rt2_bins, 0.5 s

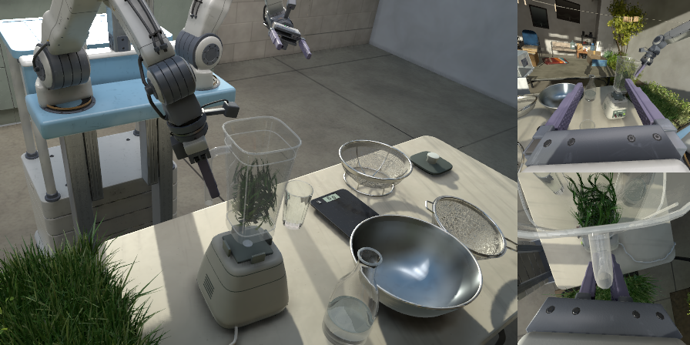R 759 -41 365, 10 32 -94, 94 -34 -1, 17. L 451 389 495, 90 -43 -7, -40 -88 25, 80. Camera 1365 -420 890, -64 52 -56, 57 82 11

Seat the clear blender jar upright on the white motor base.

0 128 128 101 128 128 128 255 128 128 128 128 128 128 0
